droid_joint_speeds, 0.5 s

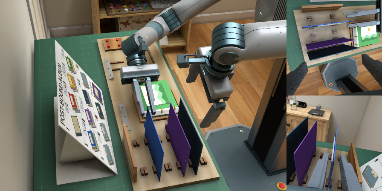R joints 52 12 -53 81 -90 50 -47, 672 176 149, 9 92 -37, 100 -8 4, 26. L joints -43 130 37 97 -42 67 -162, 585 327 304, -3 -36 -93, -8 -93 36, 128. Torso joints 753. Base. Camera 959 926 924, -25 -71 -66, -95 31 3

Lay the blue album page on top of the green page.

[0.00, 0.00, 0.00, 0.00, 0.00, 0.00, 0.00, 1.00, 0.00, 0.00, 0.00, 0.00, 0.00, 0.00, 0.00, 0.00, 0.000, 0.000, 0.000, 0.000]
